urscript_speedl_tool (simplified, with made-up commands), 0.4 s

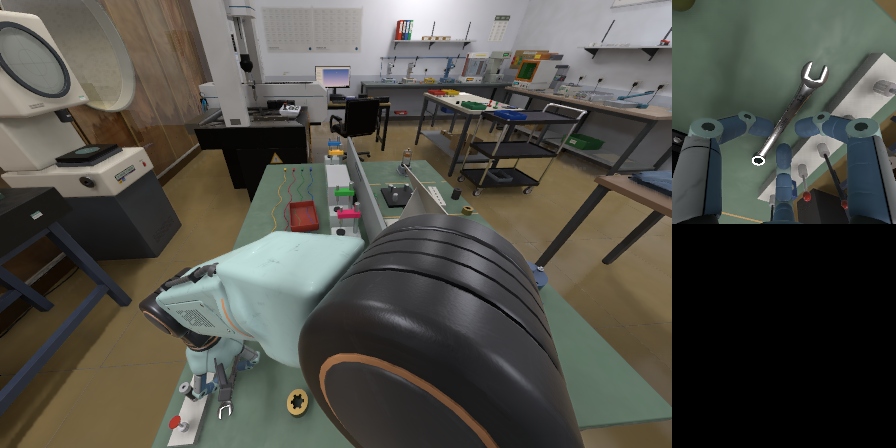R -226 542 189, 0 100 0, -100 0 -7, 26, tips 0 -21 133, 18 11 133, -18 10 133. Base. Camera 571, 0 62 79, 100 0 0

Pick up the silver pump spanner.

speedl(in_tool([-0.002, 0.011, 0.053, 0.00, 0.00, 0.02]), a=5)
rq_move(208)
set_thumb([0.000, 0.000, 0.000])
set_index([0.000, 0.000, 0.000])
set_middle([0.000, 0.000, 0.000])
set_base([0.000, 0.000, 0.000])
